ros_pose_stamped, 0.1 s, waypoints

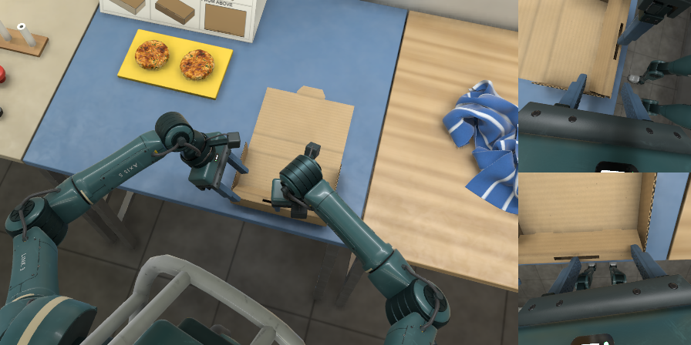R 482 -42 59, 9 0 -100, 19 -98 2, 83. L 493 98 78, -1 -55 -83, -100 -3 4, 58. Base. Camera 67 -105 1184, 38 14 -91, 28 -96 -3
right_pose: {position: {x: 0.4816, y: -0.0422, z: 0.0586}, orientation: {x: 0.994, y: 0.096, z: 0.044, w: 0.006}}
right_gripper: {position: 0.0828}
left_pose: {position: {x: 0.4930, y: 0.0976, z: 0.0777}, orientation: {x: 0.691, y: -0.663, z: 0.195, w: 0.213}}
left_gripper: {position: 0.0577}
base: {forward: 0.0000, left: 0.0000, turn_left: 0.000}

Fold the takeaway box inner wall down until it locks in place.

right_pose: {position: {x: 0.4799, y: -0.0428, z: 0.0473}, orientation: {x: 0.995, y: 0.097, z: 0.038, w: 0.011}}
right_gripper: {position: 0.0830}
left_pose: {position: {x: 0.4890, y: 0.0902, z: 0.0736}, orientation: {x: 0.680, y: -0.671, z: 0.198, w: 0.219}}
base: {forward: 0.0000, left: -0.0002, turn_left: -0.001}
